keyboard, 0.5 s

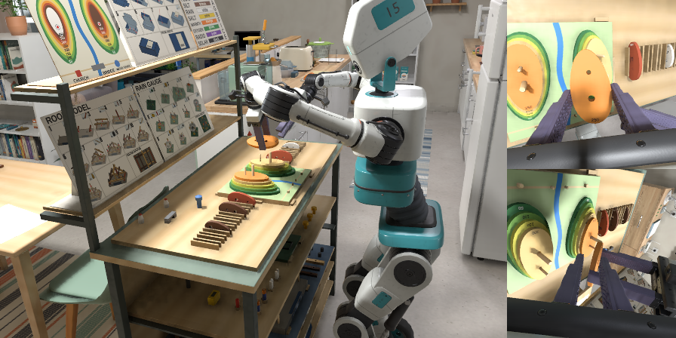R 83 509 1614, -55 58 -60, -21 -79 -57, 26. L 20 528 1576, 15 92 37, 26 -39 88, 62. Base. Camera 1574, -1 38 93, 100 4 0

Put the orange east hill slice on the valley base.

R> d22 f34 w53 i20 e3 l3 L> d12 f34 w53 k17 e1 j7 x10
